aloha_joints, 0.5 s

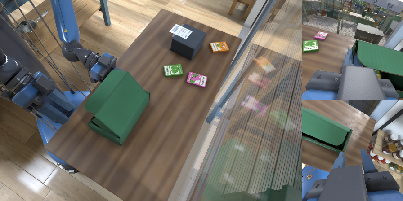R joints -26 -32 130 -18 -58 -6, 379 -134 167, 69 5 -72, 44 -81 37, 45. L joints -44 -18 88 -94 -46 111, 447 82 105, 98 5 -18, 6 -100 6, 6. Torso joints 832. Base. Camera 692 -229 668, -21 43 -88, 88 48 3
[-0.773, -0.318, 1.539, -1.646, -0.808, 1.938, 0.06, -0.460, -0.551, 2.269, -0.319, -1.012, -0.107, 0.48, 0.832, 0.000, 0.000, 0.000]

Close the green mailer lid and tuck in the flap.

[-0.770, -0.319, 1.541, -1.640, -0.805, 1.935, 0.00, -0.489, -0.156, 2.178, -0.123, -1.671, -0.879, 0.55, 0.832, 0.000, 0.000, 0.000]
